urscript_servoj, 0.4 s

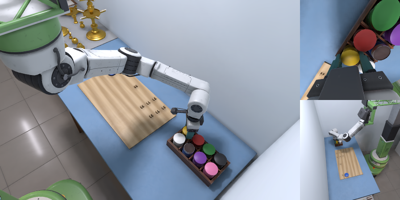R joints -23 58 96 79 -59 -80 -18, 761 -209 77, 0 0 -100, -69 -73 0, 55. Torso joints 555. Base. Camera 279 -462 935, 42 47 -78, 77 -64 3
servoj([-0.3949, 1.0200, 1.6685, 1.3830, -1.0375, -1.3930, -0.3056])
rq_move(107)
set_torso([0.555])
set_base([0.000, 0.000, 0.0000])

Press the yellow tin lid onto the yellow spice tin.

servoj([-0.3962, 1.0199, 1.6664, 1.3859, -1.0373, -1.3966, -0.3057])
rq_move(80)
